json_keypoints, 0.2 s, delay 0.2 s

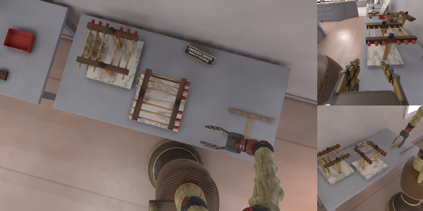R 373 -93 272, 21 76 -62, 96 -27 0, 70. Base. Camera 447 162 1412, 7 0 -100, -1 -100 0
{"arm": {"points": [347.3, -183.3, 346.7, 329.3, -80.4, 272.4, 416.1, -104.8, 272.2]}, "base": [0.0, 0.0, 0.000]}

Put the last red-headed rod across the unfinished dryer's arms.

{"done": true}
